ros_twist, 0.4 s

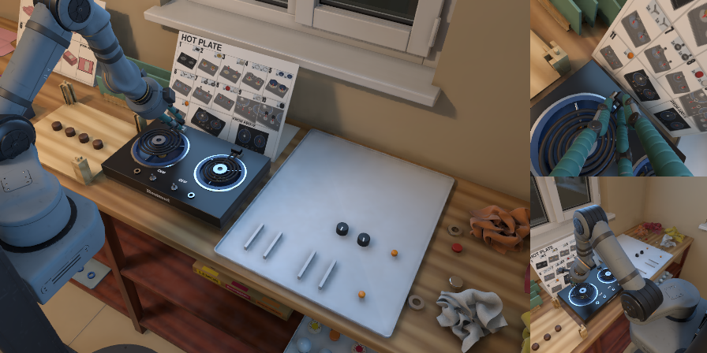R 613 117 105, 55 0 -84, 84 0 55, 24. Base. Camera -230 -670 982, 62 35 -70, 50 -87 1

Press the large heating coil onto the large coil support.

twist: {linear: {x: 0.007, y: 0.000, z: -0.018}, angular: {x: -0.05, y: -0.02, z: 0.01}}
gripper: {position: 0.014}
cmd_vel: {linear: {x: 0.000, y: 0.000}, angular: {z: 0.000}}
